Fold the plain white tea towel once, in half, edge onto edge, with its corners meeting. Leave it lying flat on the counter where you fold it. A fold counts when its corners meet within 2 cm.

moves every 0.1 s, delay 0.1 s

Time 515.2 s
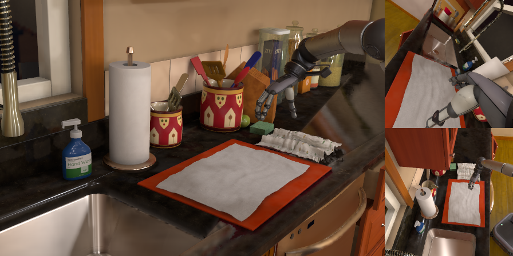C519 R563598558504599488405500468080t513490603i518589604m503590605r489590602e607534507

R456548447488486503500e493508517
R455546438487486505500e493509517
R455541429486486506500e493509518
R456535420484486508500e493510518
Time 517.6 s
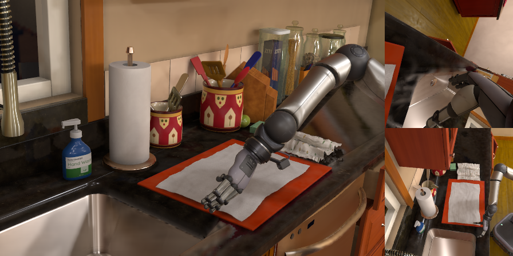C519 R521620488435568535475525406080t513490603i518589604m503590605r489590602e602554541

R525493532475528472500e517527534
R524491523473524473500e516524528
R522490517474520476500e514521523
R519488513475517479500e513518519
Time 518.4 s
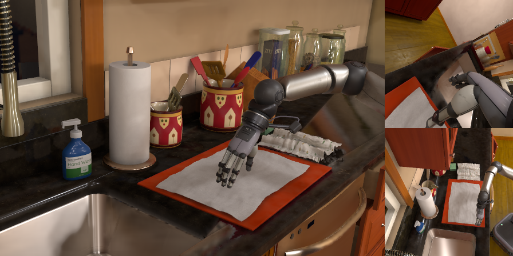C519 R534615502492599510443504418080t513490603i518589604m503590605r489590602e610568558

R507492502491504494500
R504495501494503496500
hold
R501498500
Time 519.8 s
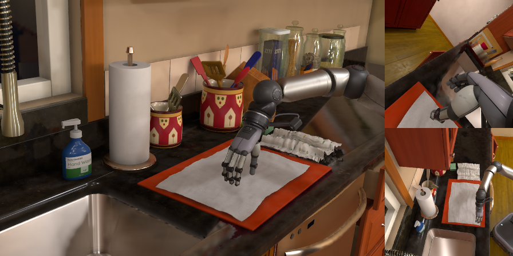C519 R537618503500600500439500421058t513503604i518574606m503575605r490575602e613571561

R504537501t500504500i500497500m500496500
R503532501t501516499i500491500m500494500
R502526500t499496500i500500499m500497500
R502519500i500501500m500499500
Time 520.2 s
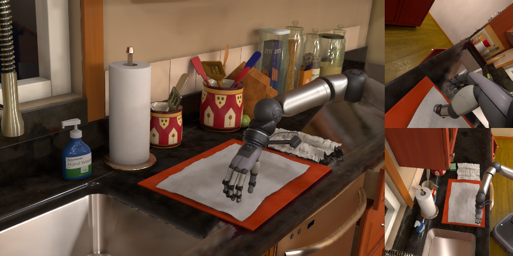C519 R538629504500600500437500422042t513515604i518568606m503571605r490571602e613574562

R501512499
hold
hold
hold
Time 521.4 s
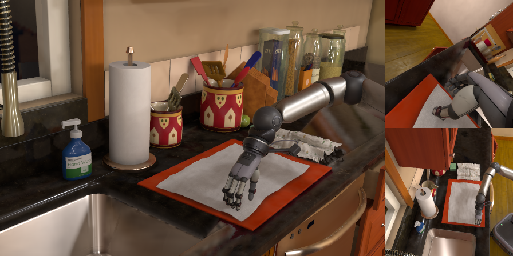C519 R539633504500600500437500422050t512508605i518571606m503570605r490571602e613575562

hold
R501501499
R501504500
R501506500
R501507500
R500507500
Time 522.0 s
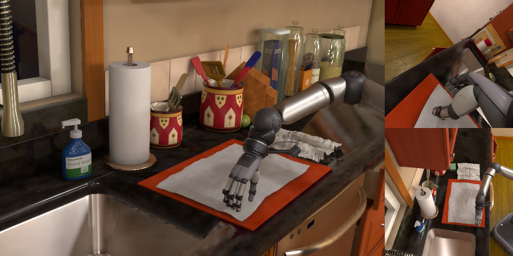C519 R539634504500600500437500422050t512508605i518571606m503570605r490571602e613575562

R500508499
R500508499
R501508499
R501507499e501506502
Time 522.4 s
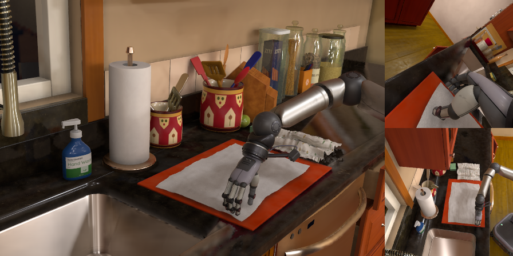C519 R539637504500600500437500422050t512508605i518571606m503570605r490571602e612576562

R501507499
R500507499
R500508499
R500507499
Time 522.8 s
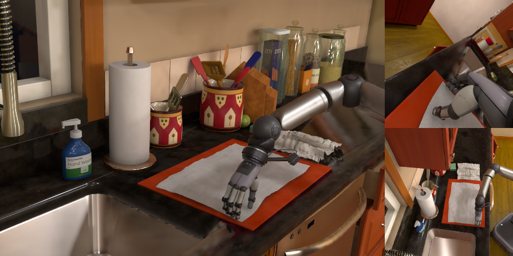C519 R539639504500600500437500422050t512508605i518571606m503570605r490571602e612577562

R501508499
R501499500m500501500
Rt501501500
hold
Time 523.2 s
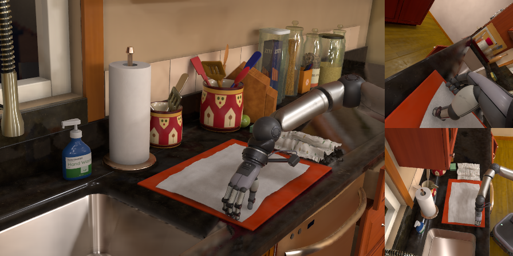C519 R539639504500600500437500422050t512508605i518571606m503570605r490571602e612577562

Rm500501500
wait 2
R500500499
R500501499
R500502499
hold
R501503499t500505500i500496500m500495501r500495500
hold
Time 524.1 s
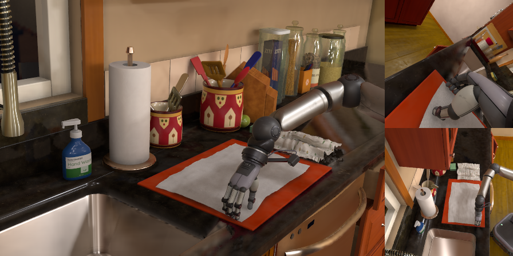C519 R539639504500600500437500422050t512508605i518571606m503571605r490571602e612577562

Ri500496500m500495500r500495500
Ri500495500m500495500r500495500
R501503500t500504500i500495500m500495500r500495500
Rt500505500i500495500m500495500r500495500
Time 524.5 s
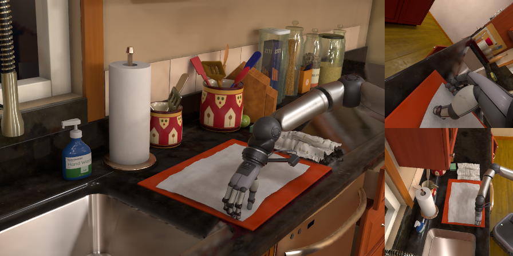C519 R539639504500600500437499422044t512510605i518566606m503567605r490565602e612577562

Ri500494500m500495500r500495500
Ri500494500m500495500r500495500
Ri500493500m500495500r500495500
Rt501505500i500493500m500495500r500495500
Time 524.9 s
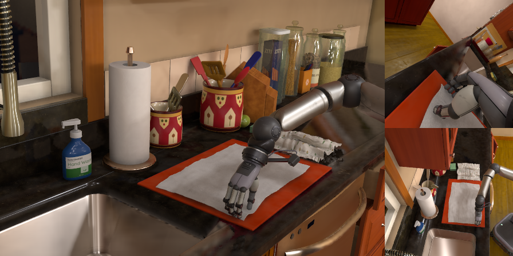C519 R539639504500600500437500422038t512511605i518561606m503562605r490558602e612577562

R500503500501500500500t501506500i500492500m500494500r500495500
R501503500t500506500i500491499m500494500r500495500
Rt500506500i500496499m500494500r500495500
Rt500506500m500494500r500495500
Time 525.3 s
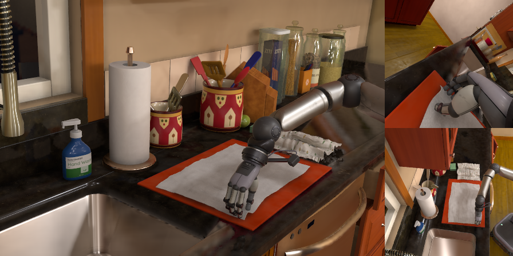C519 R538639503499600500437499422028t513516605i518557606m503556606r490553602e612577562

R501504500t500507499m500494499r500495500
R501504500t500508500m500499500r500494500
Rt500508500r500494500
R501503500t501510498i500495499m500498499r500500499
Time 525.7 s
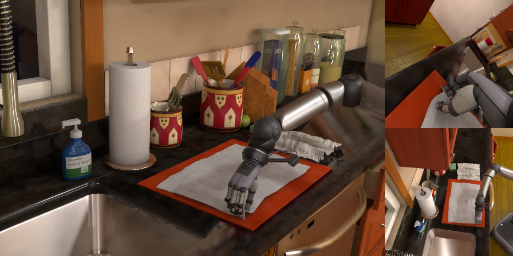C519 R539639504499600500437500422022t512519605i518555606m503553605r490546603e612577562

Rt502526491i499485495m500491497r500501500
Rt505539481i499476491m501486495r500501500
Rt505538479i499478490m501487495
Rt504529482m501490496r500498500
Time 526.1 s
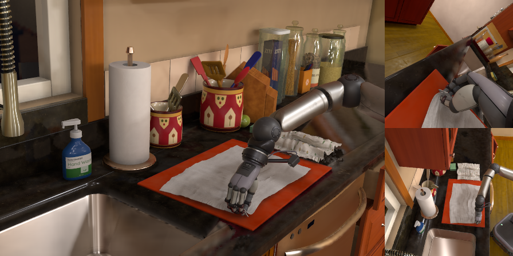C519 R539640504500600500437500422000t513534602i516546603m504546603r490546602e612577562

Rt505529482i501481491m500490496r500498500
Rt504530481m500489495r500497500
Rt504530481i499479490m500488495r500496499
Rt505531480
Ri500478489m500488494r500496499
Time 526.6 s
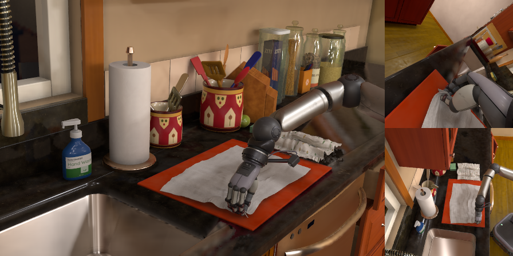C519 R538639504499600500437500422000t514534602i517546604m505545604r489544603e612577562

Rt504532480m499487494
Rt504533479
hold
Rt504534479i499477488m501487493r500497500
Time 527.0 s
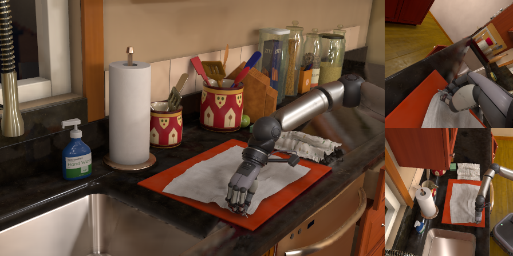C519 R539639504499600500437500422000t514534602i517546604m502544605r489542602e612577562

hold
hold
Rt504534478m501486493
Ri498476487r501498499
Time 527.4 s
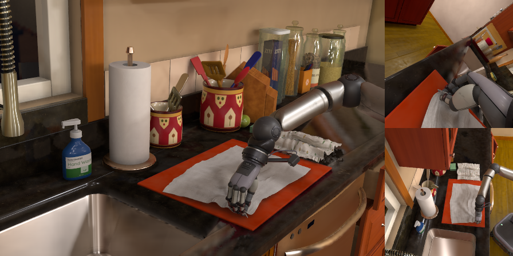C519 R539639504499600500437500422000t515534603i518546605m504544605r489541603e612577562

R501500500t504535477
R502496501r501498499
R504486503i498475487m503486492
R506473506t504536477
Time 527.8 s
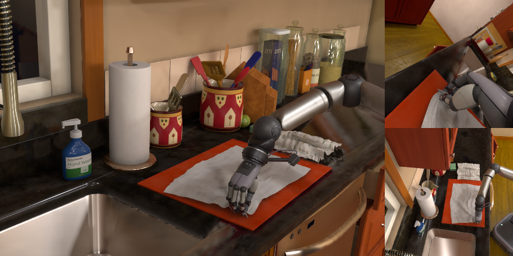C519 R539639504500600500437500422000t515534603i518546605m502543605r489540603e612577562

R509459509
R512450513501500499500
R515445518t504537476i498476486m502486492
R518444521502499498500t505538475
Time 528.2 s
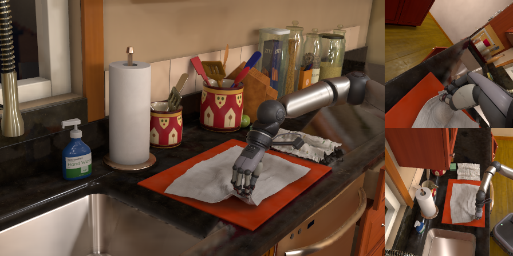C519 R541627508500600501437500422000t514533604i517543605m503542605r490539602e616576565

R522449527503498497500
R527454532504498496500i498476487
R531462537505497495500
R534472540506497494500
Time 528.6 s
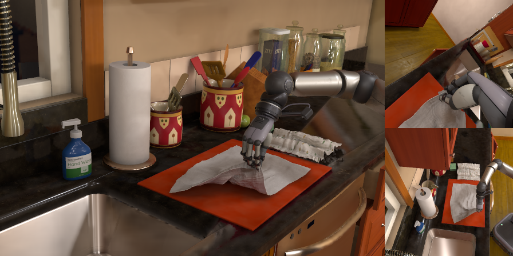C519 R547612516502600504438504421000t515534604i517543605m503542606r490539602e623575568

R536486543508497493500i498475486
R537500544510497492500
R536513544512498490500m501486492
R535523542513498489500
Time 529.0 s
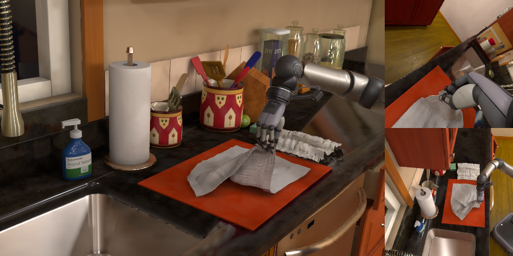C519 R558608530509599512442515420000t515534604i517543606m503542606r490539602e630580572

R533531539513499489500
R530536537513499489500
R527536532513500490500
R523533526512499491500t503538475
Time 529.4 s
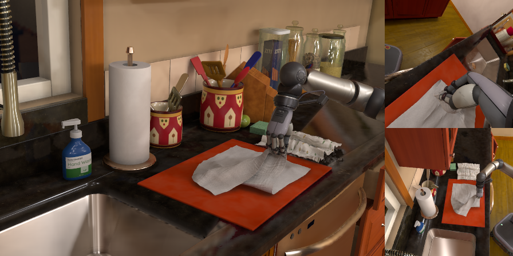C519 R567617543519595525445531423000t516534604i517543606m504541606r490539602e636588574

R518527520509500493500
R512520514506500495500m501486492
R507512508504500497500
R504506504
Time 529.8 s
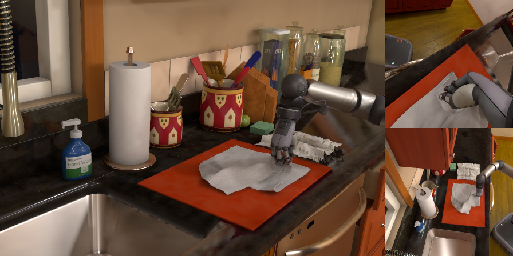C519 R573625550525591534448542426000t516535604i517543606m504541606r490539602e640593575

hold
hold
hold
R500500500
R503503503498500501500
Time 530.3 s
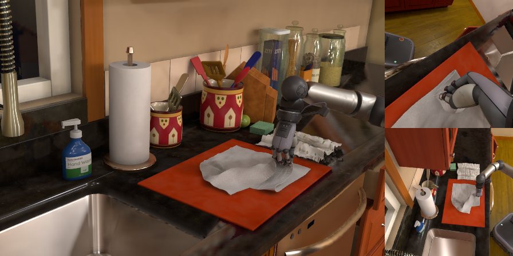C519 R573626551526590535448544427000t516535604i517543606m503541606r490539602e641594575

R508507509496500503500
R514512517492500507500e527528498
R520517523489499509500e538534496
R523520527487499511500e540539492
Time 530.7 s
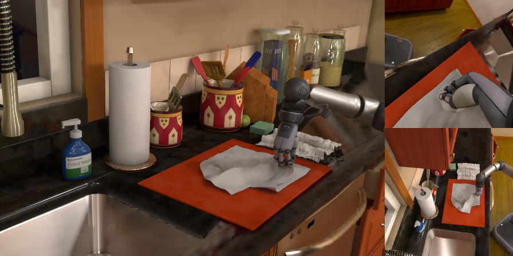C519 R575628554522593531447538424000t516535604i517543606m503540606r490539602e644598575

R524520527487499510500
R519517523489500509500
R514513516492500506500
R508508510495500504500
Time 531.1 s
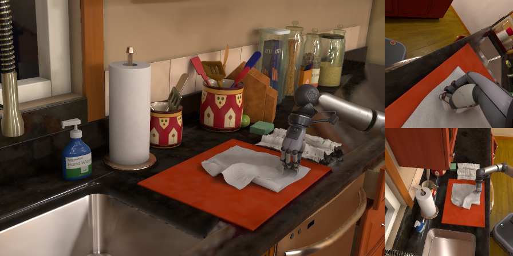C519 R581634562512598518444522420000t516535604i517543606m503540605r490539602e655609573

Rt503538474i498475485
hold
hold
hold
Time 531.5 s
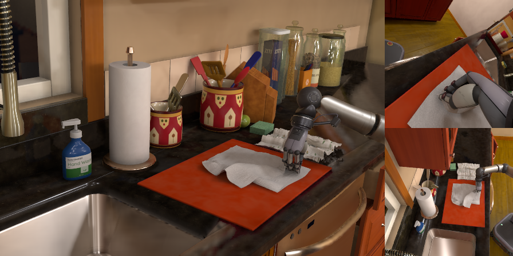C519 R583636564510598514444518419000t516535604i517543605m503540605r490539602e659612571

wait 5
Rt502534478i498478488m501490493r500501500
Rt499517491i500494497m500501498r499508501
Rt497494500i500510500m500514500r499516501
Rt496485501i500516501m500517500r499518500
Rt495483501i500517499m500517500r501514500
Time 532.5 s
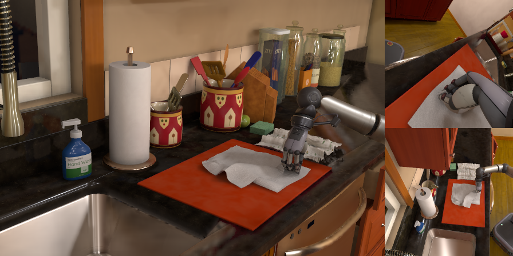C519 R583636564510598514444518419001t516533604i518547606m503547605r489549603e659612571

Ri500511499m500510500r501507499
Rt499495500i500503499m500503500
hold
Rt500501500
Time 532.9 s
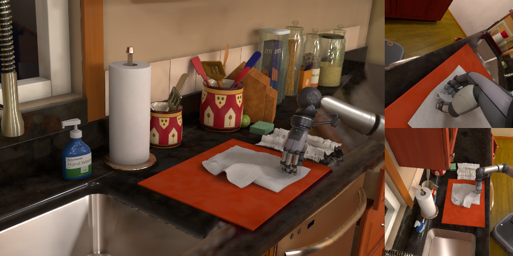C519 R583636564510598514444518419028t512519605i518560605m503560605r490559602e659612571

Rt500501500
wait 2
R499494499
R499487499
R499474498
R499461497500501500500t500496500i500504500m500505500r500505500
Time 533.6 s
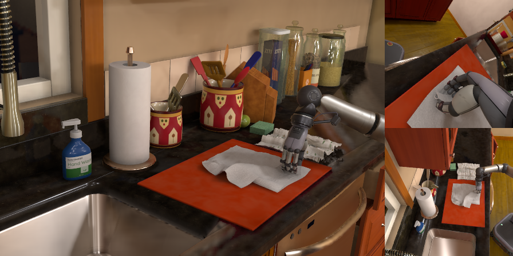C519 R583634564510598514444518419026t513520605i518559605m503559605r490559602e658611572

R496451496500504501500t500491500i500509500m500509500r500509500
R492447494500508501500
R487455492500513502500i500505500
R483467491500518502500r500502500
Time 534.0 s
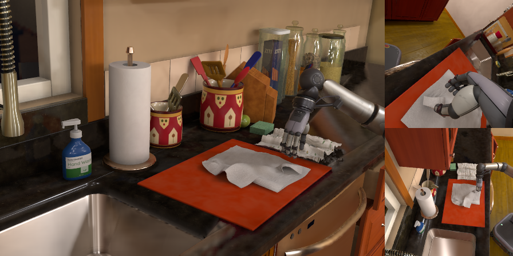C519 R581620563510599514440517422042t512512605i518567605m503567605r490567602e655607573

R481479491500522503500
R480487491500524503500
R480492491500525503500
R479494490500525503500
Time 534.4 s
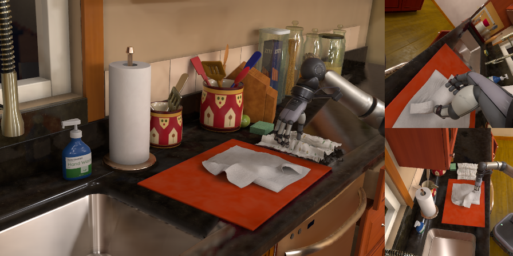C519 R576614560510599512424515437044t512511605i518567605m503568605r490568602e651603574

R479496490500525503500
R479497490500525503500
R480499491500525503500
R480499491500525504500
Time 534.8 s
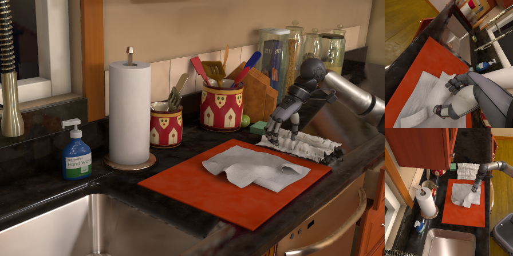C519 R570612557510599509410513460044t512511605i518567605m503568605r490568602e650601574

R480500491500525504500
R479500491500525504500
R479500491499525503500
R479501491499525503500
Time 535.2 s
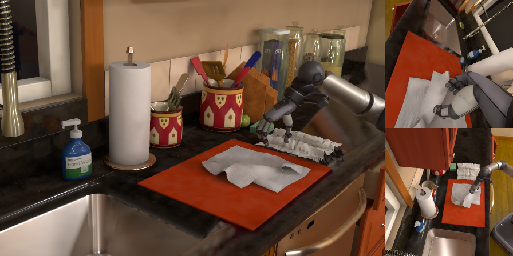C519 R563613555509599506402510485044t512511605i518567605m503568605r490568602e647599575

R480501491500525503500
R480502491500525503500
R480502491500525504500
R480502490500525504500
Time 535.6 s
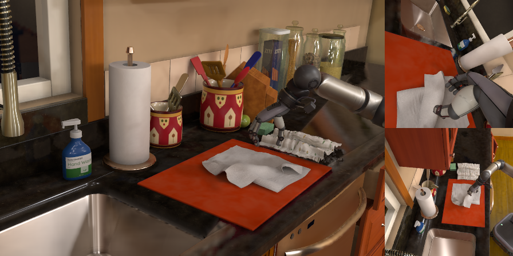C519 R557613552507600503401507511044t512511605i518567605m503568605r490568602e643594575

R480503490500525504500
R480503490500525503500
R480504491500525503500
R480505491500525503500
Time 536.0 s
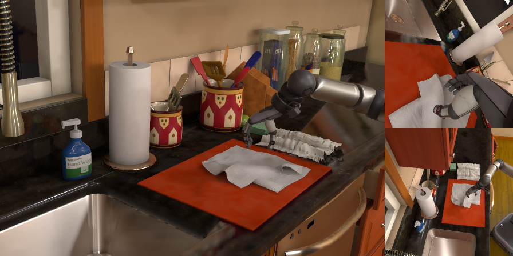C519 R551614549504600502407504536044t512511605i518567605m503568605r490568602e637589574

R480506491500525503500
R481507491500524503500
R483509492500522503500
R486510493500518503500
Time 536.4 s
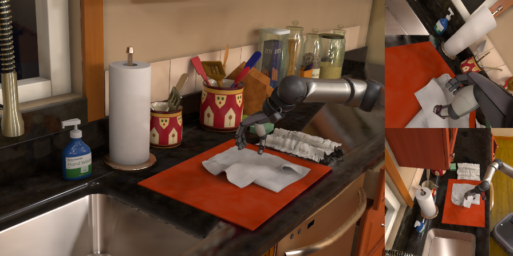C519 R545616547502600500419501559044t512511605i518567605m503568605r490568602e629582572

R490511495500513502500
R493510496500509501500
R496508498500505501500
hold
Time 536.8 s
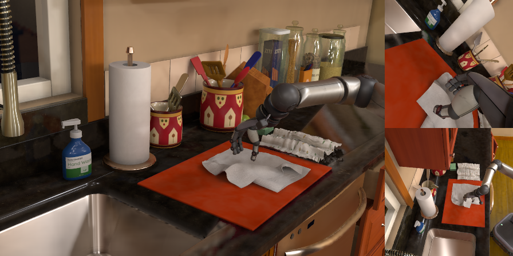C519 R542620545500600500429500570044t512511605i518567605m503568605r490568602e624579569

hold
hold
R501499498
hold
R501500499
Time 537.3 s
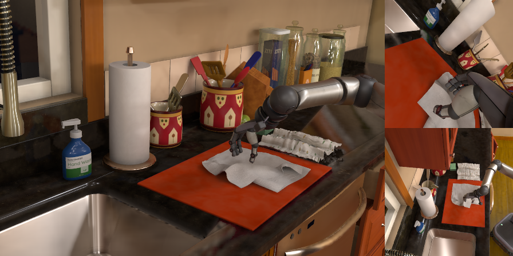C519 R541621545500600500430500571044t512511605i518567605m503568605r490568602e623578569

R500504499
R499510500500499500500
R498520500
R497529500501498500500
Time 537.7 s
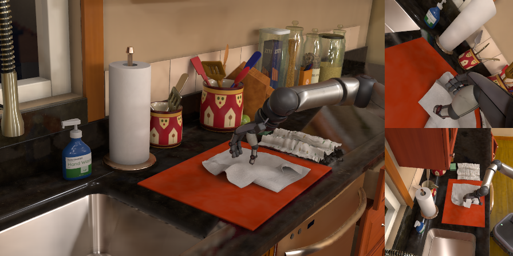C519 R541622545500600500429500571044t512511605i518567605m503568605r490568602e623579569

R498534500
R498535500
R499531500
R500526499500499500500
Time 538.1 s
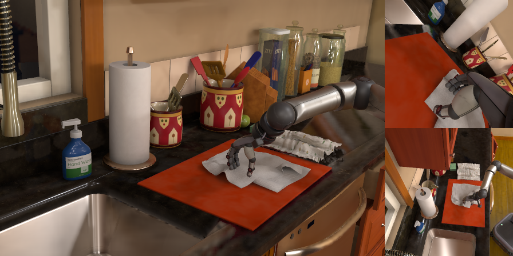C519 R540632545500600501428499570044t512511605i518567605m503568605r490568602e622580569

R500519499
R501512499
R500507499
hold
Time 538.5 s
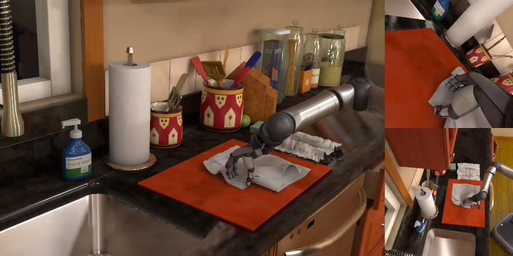C519 R540638545500600501428499569044t512511605i518567605m503568605r490567602e621581568

Rr500501500
hold
hold
hold
